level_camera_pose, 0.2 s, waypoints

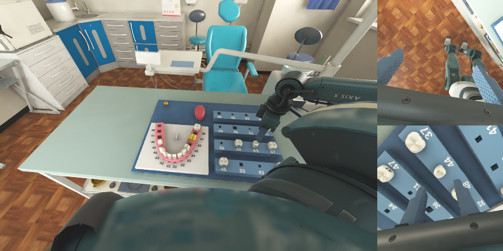R 279 417 338, 0 100 1, -52 1 -85, 43. L -444 68 47, 0 100 0, 86 0 50, 110. Base. Head -30 48. Camera 538, 0 74 67, 100 0 0
R570604335500600501448501415043 L389517262500600500586500550110 B500500500 E500500

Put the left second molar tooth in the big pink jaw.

R582605334500600501472501404043 E501500
